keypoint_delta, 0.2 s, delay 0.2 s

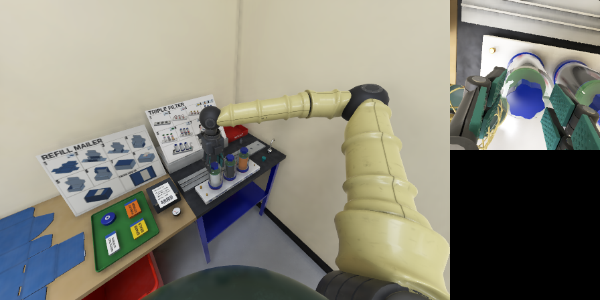R -50 483 497, 0 100 0, 86 0 51, 52. Base. Head -16 39. Camera 1464, 0 63 78, 100 0 0

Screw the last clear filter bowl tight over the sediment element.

R500499501547501466455501533 B500500500
